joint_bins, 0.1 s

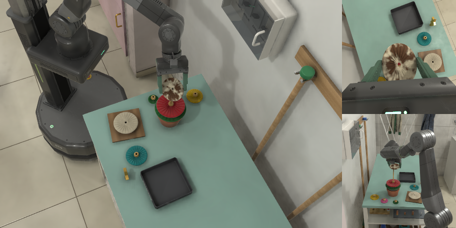R joints 1 30 81 -27 56 -113, 621 -150 271, 26 -38 -89, -83 -57 0, 81. Torso joints 441. Base. Camera 887 -887 1454, -17 47 -87, 91 42 5

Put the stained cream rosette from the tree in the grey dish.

136 133 119 131 128 118 185 128 128 128 128
